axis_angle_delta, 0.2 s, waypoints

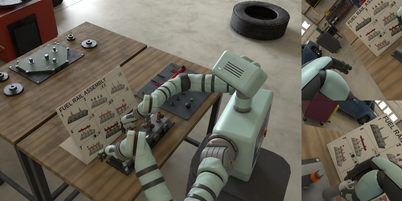R 482 154 126, 2 -2 -100, 94 34 1, 12, tips 13 25 104, 20 51 105, 5 50 105. L 359 425 273, 0 0 -100, -100 0 0, 81, tips 13 10 103, 18 -89 104, 3 -89 105. Base. Camera -67 970 1170, 35 -67 -66, -87 -49 3

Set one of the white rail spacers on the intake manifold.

right position: -0.1 -0.1 0.0; gripper: 0.0; thumb: 0.0 0.3 -0.1; index: 0.0 -0.1 -0.1; middle: 0.0 -0.2 -0.1
left position: 0.0 0.0 0.0; rotation: -0.32 0.95 -0.02 0.1
base: 0.0 0.0 0.0
